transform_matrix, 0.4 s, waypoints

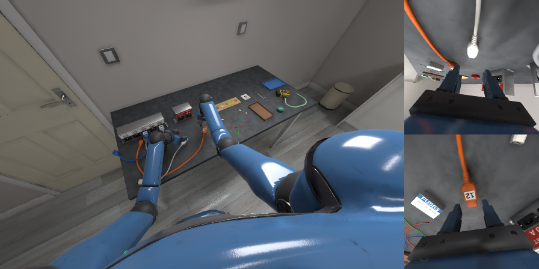R 678 -231 62, 6 -3 -100, 49 87 0, 48. L 618 -53 79, 43 -56 -71, 79 62 -1, 54. Camera 100 -23 779, 56 -18 -80, -31 -95 0
right matrix: -0.872 0.487 0.056 0.678 0.486 0.874 -0.032 -0.231 -0.065 -0.001 -0.998 0.062; gripper: 0.048
left matrix: -0.439 0.787 0.433 0.618 0.554 0.617 -0.560 -0.053 -0.707 -0.006 -0.707 0.079; gripper: 0.054

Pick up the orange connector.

right matrix: -0.874 0.486 0.000 0.688 0.486 0.874 0.001 -0.238 0.001 0.000 -1.000 0.065
left matrix: -0.410 0.809 0.421 0.615 0.560 0.587 -0.584 -0.056 -0.720 -0.004 -0.694 0.070
